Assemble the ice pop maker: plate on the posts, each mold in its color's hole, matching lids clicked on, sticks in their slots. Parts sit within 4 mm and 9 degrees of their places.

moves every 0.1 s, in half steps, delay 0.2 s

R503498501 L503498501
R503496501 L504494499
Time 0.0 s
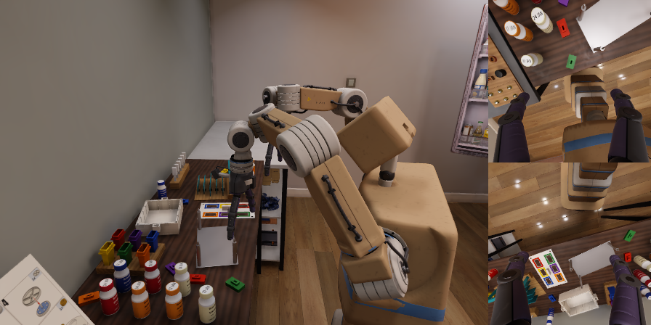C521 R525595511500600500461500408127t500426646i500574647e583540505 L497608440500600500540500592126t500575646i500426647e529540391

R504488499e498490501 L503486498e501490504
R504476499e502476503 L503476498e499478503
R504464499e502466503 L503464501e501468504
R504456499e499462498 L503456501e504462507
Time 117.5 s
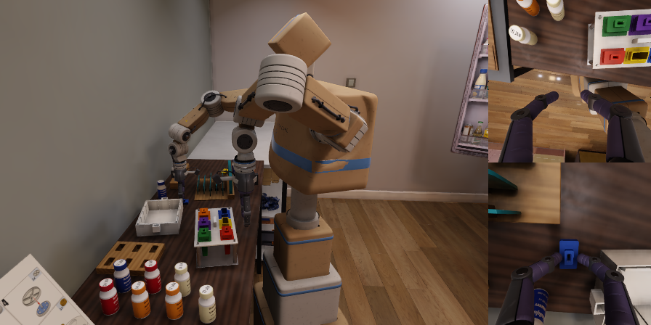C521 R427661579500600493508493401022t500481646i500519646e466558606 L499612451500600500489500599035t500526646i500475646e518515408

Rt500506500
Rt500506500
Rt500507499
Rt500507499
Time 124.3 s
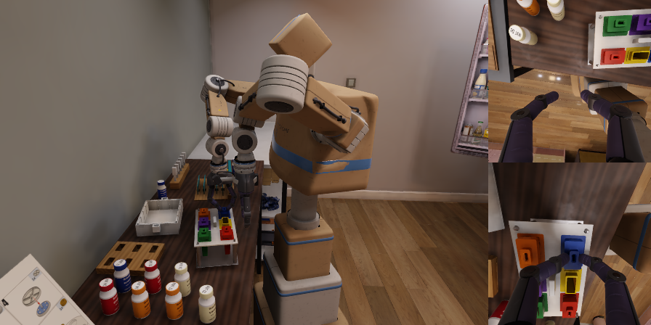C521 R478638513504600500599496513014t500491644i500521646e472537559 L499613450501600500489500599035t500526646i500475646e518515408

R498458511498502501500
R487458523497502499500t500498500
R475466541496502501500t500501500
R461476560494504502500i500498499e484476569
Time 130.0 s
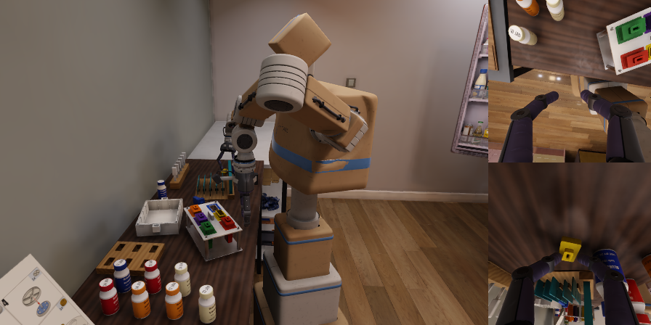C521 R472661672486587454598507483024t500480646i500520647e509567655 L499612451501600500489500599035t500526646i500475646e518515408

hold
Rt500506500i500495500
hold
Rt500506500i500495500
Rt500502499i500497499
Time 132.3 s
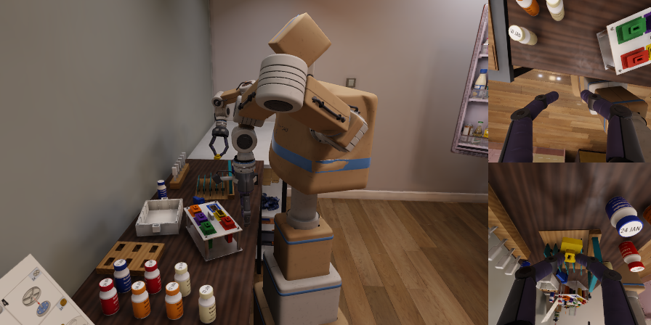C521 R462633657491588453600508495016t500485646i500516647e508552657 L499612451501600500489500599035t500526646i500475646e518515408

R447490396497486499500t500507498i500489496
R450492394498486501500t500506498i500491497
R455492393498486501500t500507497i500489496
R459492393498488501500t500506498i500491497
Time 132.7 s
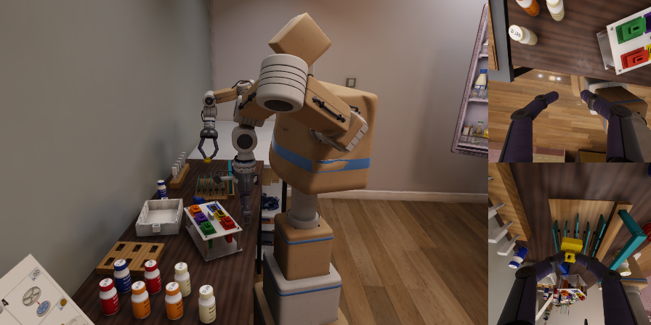C521 R451631636496588452600507505016t500485646i500517647e504550655 L499612451501600500489500599035t500526646i500475646e518515408

R463492392498488501500t500504498i500492497
R472494391500486500500t500505498
R480494388500486500500t500504498
R486492386498486501500
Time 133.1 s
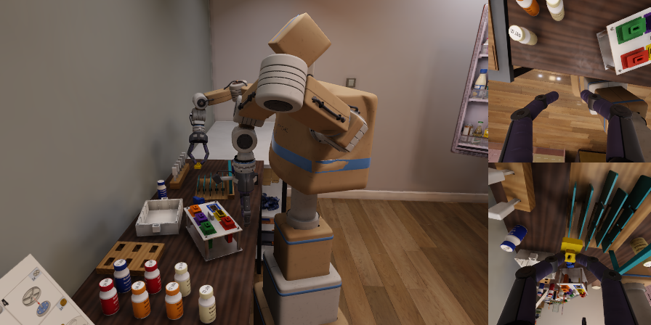C521 R442630613501588452599507515016t500485646i500517647e495550650 L499612451500600500489500599035t500526646i500475646e518515408

R495492385499488503500e459498465
R505492386501488502500
R515492386500486500500t500505498
R522494386498486501500t500505499
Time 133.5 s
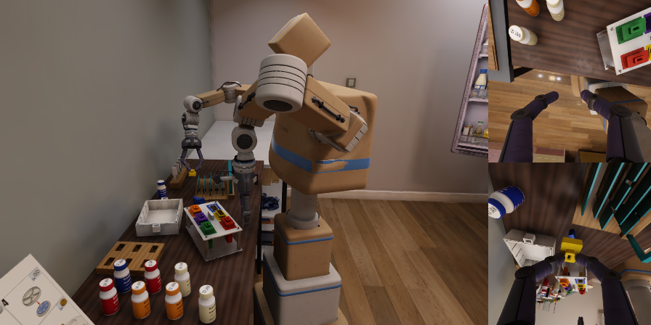C521 R440629589506588453597507525016t500485646i500516647e486550642 L499612451501600500489500599035t500526646i500475646e518515408

R530494391498486501500
R539494389498486501500
R544492393500486500500
R549492397500486500500t500505498
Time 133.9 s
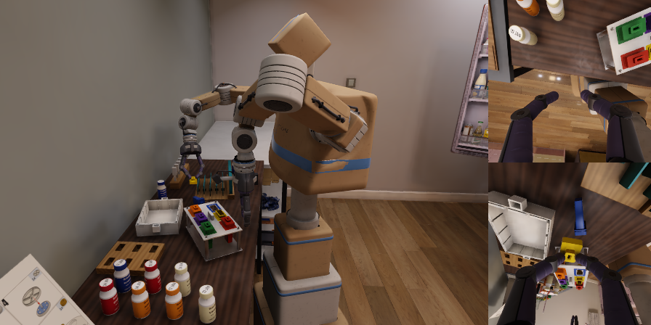C521 R445629565510588453593507535016t500485646i500517647e479551634 L499612451501600500489500599035t500526646i500475646e518515408

R555494395499486498500e466500439
R557496399497488499500
R558494403498488501500
R562496405500486500500
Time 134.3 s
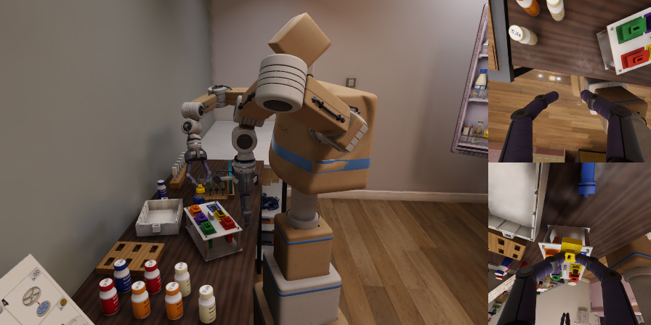C521 R455628543515588455590507544016t500485646i500517647e471552623 L499612451501600500489500599035t500526646i500475646e518515408

R564500406500486500500
R563504414498488501500
R553508428498490501500
R543512442500490500500
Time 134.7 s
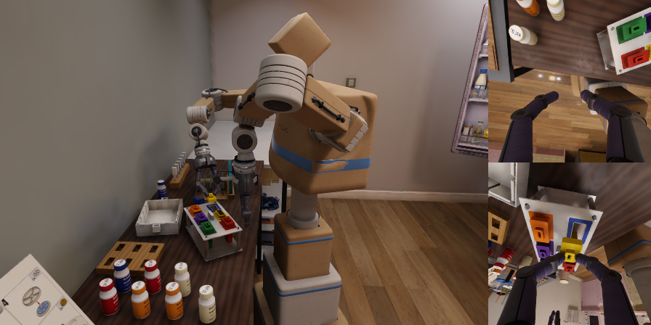C521 R468628523520588456585507552016t500485646i500517647e466554607 L499612451501600500489500599035t500526646i500475646e518515408

R529520464
R517526482500496500500
R508518494
hold
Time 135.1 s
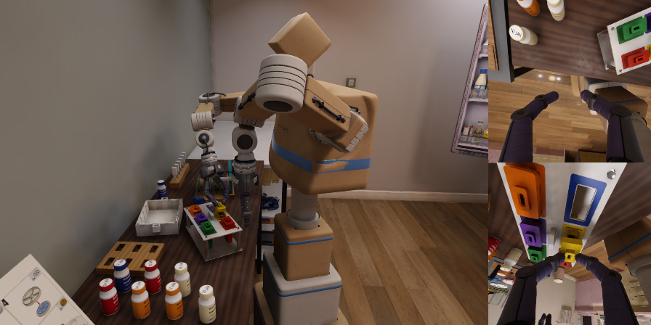C521 R476632512522588458582507557016t500485646i500517647e464557595 L499612450500600500489500599035t500526646i500475646e518515408

R502498503498500501500
hold
hold
R499498503502502496500
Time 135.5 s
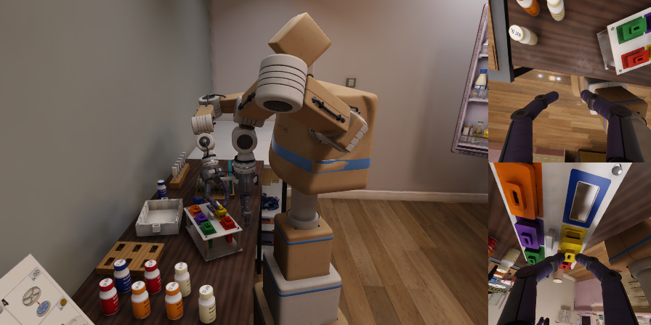C521 R476634511522588457581507558016t500485646i500517647e464559594 L499612451500600500489500599035t500526646i500475646e518515408

R499498506503502493500
R501500504501502494500
R502504503
R501508502
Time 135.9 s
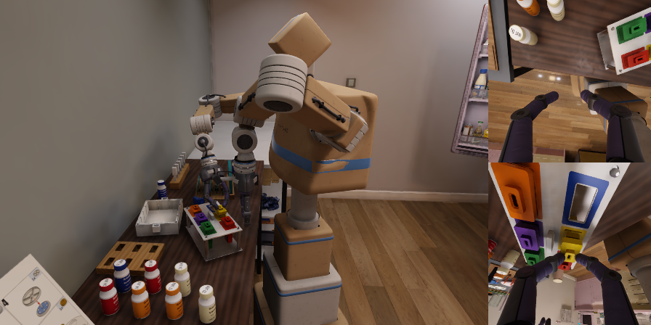C521 R476634512524587458582504557016t500485646i500517647e464559594 L499612451500600500489500599035t500526646i500475646e518515408

R501510502
R503512501
R504512499
R504512499
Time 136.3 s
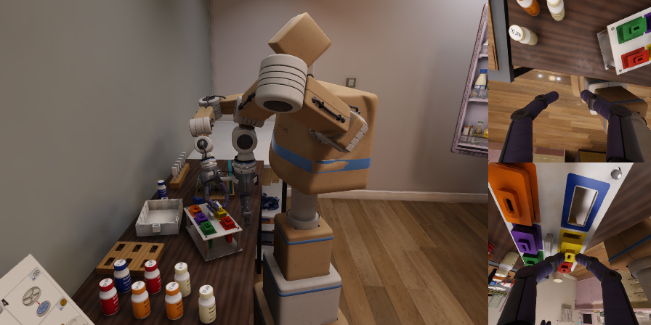C521 R476636512525587458582504557016t500485646i500517647e465560594 L499612451500600500489500599035t500526646i500475646e518515408

R504516502
R502520503t500506498i500490497
R502524503t500508497i500488496
R502524503t500509497i500487496 L500498500
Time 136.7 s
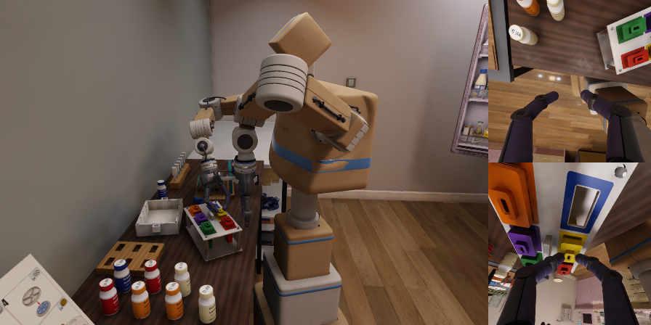C521 R476637511525587457582504557016t500484646i500517646e465561593 L499612451500600500489500599035t500526646i500475646e518515408

Rt500510496i500485495
Rt500511496i500483495
R503522505
R503520505i500483495
R503512505t500507497i500488497
R503504505t500499499i500498500
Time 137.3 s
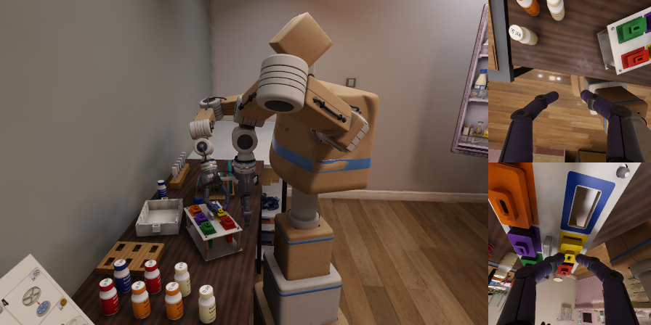C521 R476638511525587457582504557016t500485645i500517645e465562593 L499612451501600500489500599035t500526646i500475646e518515408

R503498505t500494500i500504501
R502494503t500493501i500506502
R502492503t500493501i500507502
R504492502t500497501i500506502
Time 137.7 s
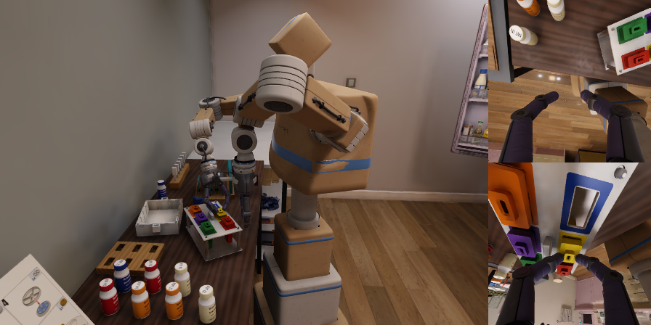C521 R476638511525587458582504557020t500481645i500517645e465561593 L499612450501600500489500599035t500526646i500475646e518515408

Ri500502500
Rt500501500i500499500
hold
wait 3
R503498505
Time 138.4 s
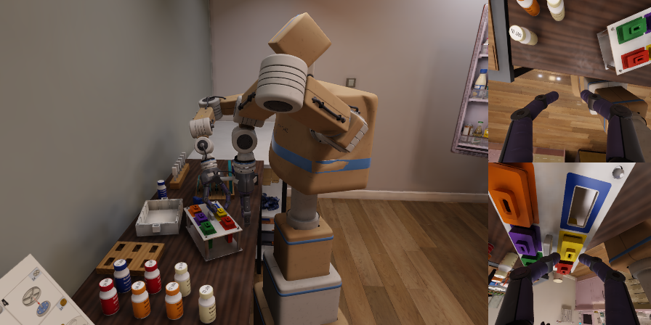C521 R476637512525587458582504557028t500477646i500522647e465561593 L499612451500600500489500599035t500526646i500475646e518515408

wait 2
R502498503
hold
R501496502t500497500i500503500
R501480504504500502500t500492500i500508500
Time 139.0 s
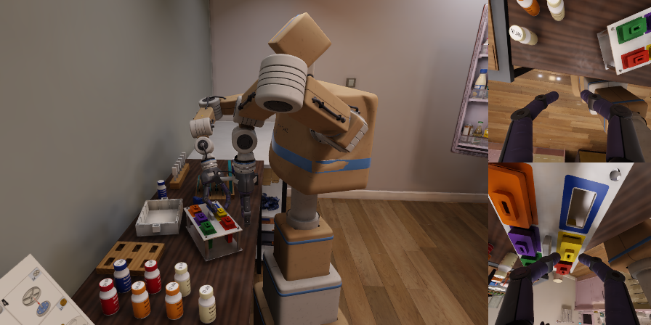C521 R476637512525587458582504557028t500477646i500522647e465561594 L499612451500600500489500599035t500526646i500475646e518515408

R500460507506500506500t500493500
R493456519513502508500e494452492
R486464536519502511500e495446489
R476472554526502517500
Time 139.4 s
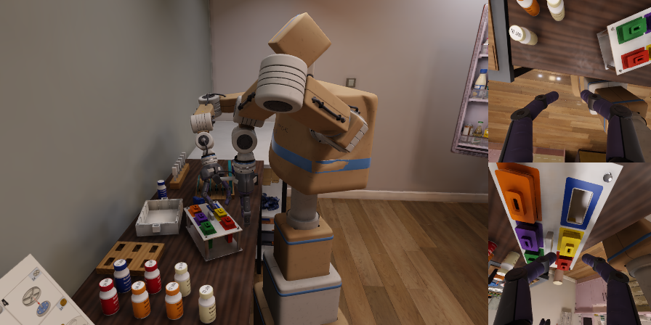C521 R476632513522589461582504557042t500470646i500528647e464558594 L499612451501600500489500599035t500526646i500475646e518515408

R469480569531502520500
R469488576533502521500e503448486
R468488577535504520500e505436482
R466492578535504520500e509432474
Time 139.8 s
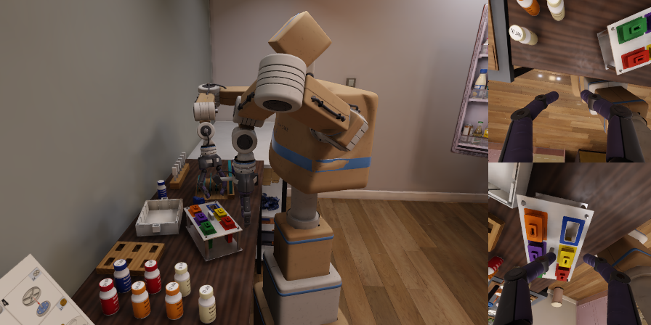C521 R470627526510597478583504556044t500470646i500530647e464547593 L499612451501600500489500599035t500526646i500475646e517514408

R465494577535502520500e510440469
R467504576535502520500e510458464
R467512576536504521500e508470458
R469526572536504521500e508486447
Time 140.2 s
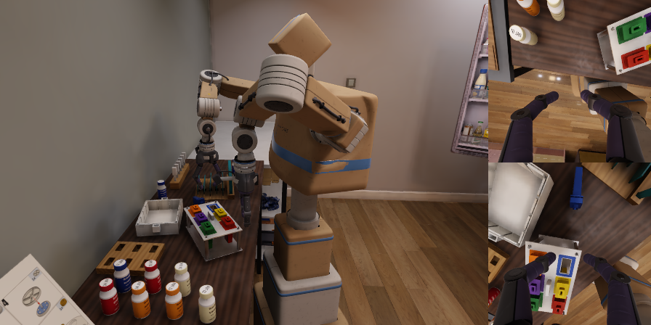C521 R462627542496600503584502555044t500470646i500530647e465534589 L499612451500600500489500599035t500526646i500475646e518515408

R471538565535502520500e504510442
R477554552535502520500
R485568539535504520500
R493570522528502517500
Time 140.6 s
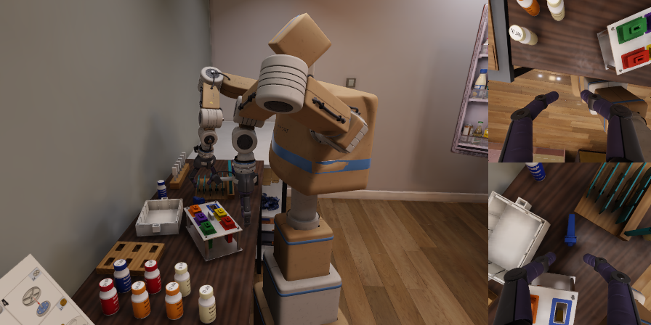C521 R454634558481594528585501553044t500470646i500530647e467531579 L499612451500600500489500599035t500526646i500475646e518515408

R499562510521500513500
R505536504513500508500
R504512502
hold
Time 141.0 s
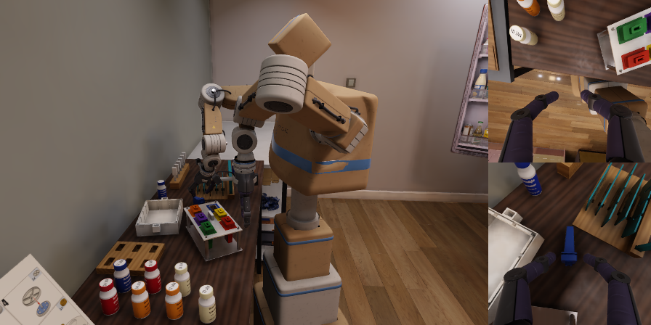C521 R452647562473585546586500552044t500470646i500530647e468546564 L499612450500600500489500599035t500526646i500475646e518515408

hold
R503514501
R504530499
R504536499
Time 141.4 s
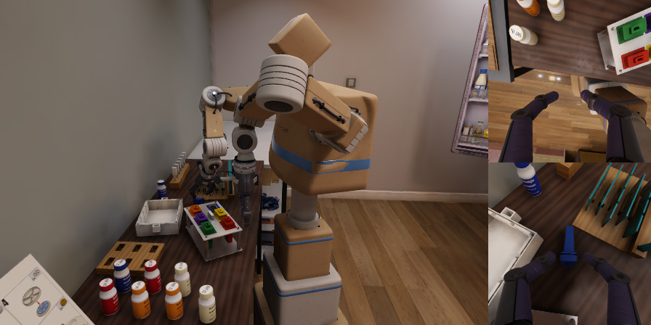C521 R452648562472584547586500552044t500470646i500530647e469548562 L499612450500600500489500599035t500526646i500475646e518515408

R504534499
R503528501
R501522502
R501516502
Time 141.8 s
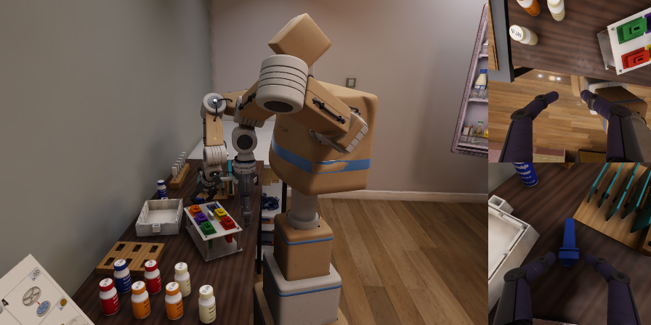C521 R452656562472584547586500551044t500470646i500530647e470554560 L499612450500600500489500599035t500526646i500475646e518515408

R502510503
hold
hold
hold
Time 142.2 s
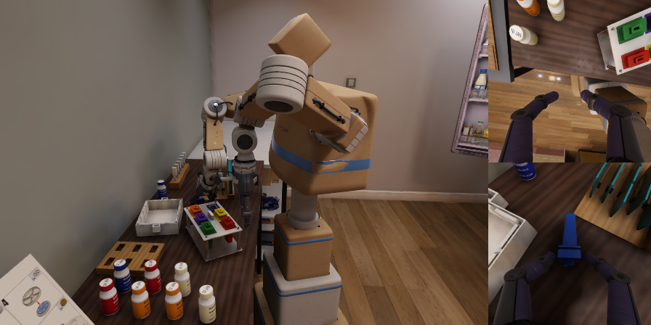C521 R452659562472584547586500552044t500470646i500530647e471558559 L499612450500600500489500599035t500526646i500475646e518515408

Rt500505500i500494500
hold
Rt500505500i500494500
Rt500505500i500494500
Rt500502500i500496499
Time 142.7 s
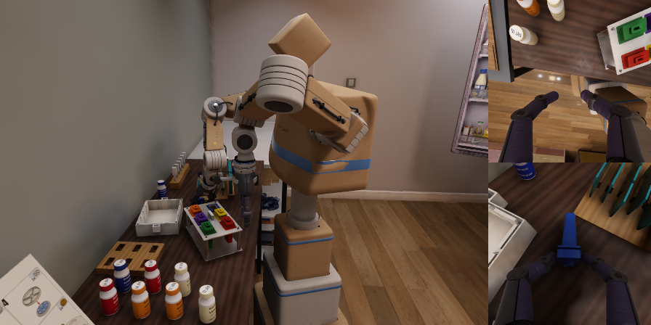C521 R452659562472584547586500552035t500474646i500525647e471558560 L499612450500600500489500599035t500526646i500475646e518515408

Rt500508498i500488496
Rt500514495i500479492
Rt500518493i500475490
Ri500476490
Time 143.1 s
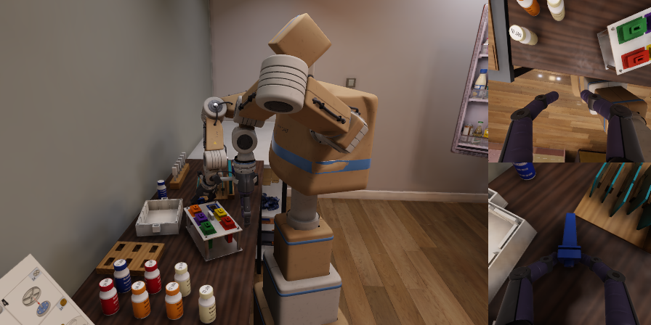C521 R452659562472584547586500552028t500477646i500521646e471558560 L499612450500600500489500599035t500526646i500475646e518515408

hold
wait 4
R501482502
R501452502
R501424502497502499500
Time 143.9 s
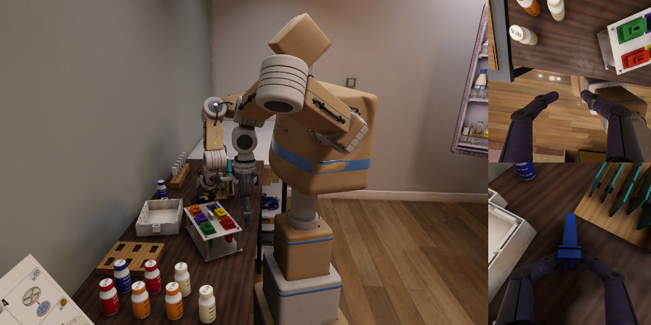C521 R452659562472584547586500552026t500478645i500520646e471558560 L499612450500600500489500599035t500526646i500475646e518515408

R503404501e494418516
R502406503492502496500e496410527
R501424504482502488500
R502442503474502483500
